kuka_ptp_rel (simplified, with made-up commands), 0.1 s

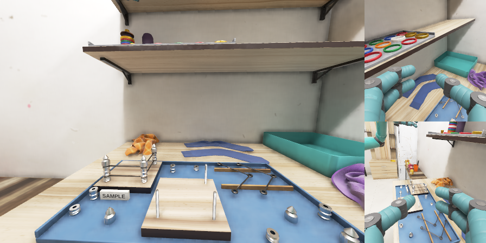R joints 35 55 47 104 -56 96 -131, 411 -351 364, 34 92 -20, 94 -32 15, 29, tips 0 -23 146, 12 22 147, -12 22 147. L joints 83 77 -10 127 -97 59 -69, 488 115 497, 68 -70 -23, -73 -66 -18, 29, tips 0 24 145, 12 -23 147, -12 -23 147. Torso joints 421. Base. Head 2 7. Camera 197 5 235, 99 4 -12, 4 -100 0

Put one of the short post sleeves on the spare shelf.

R: PTP_REL {A1 0.37, A2 0.06, A3 -0.72, A4 -0.29, A5 -0.36, A6 -0.20, A7 -0.14}
L: PTP_REL {A1 -0.46, A2 -0.16, A3 -0.08, A4 -0.57, A5 0.09, A6 -0.30, A7 -0.72}
L: GRIP(29.6)
SET_base({forward -1.5, left -0.5, turn_left 0.00})
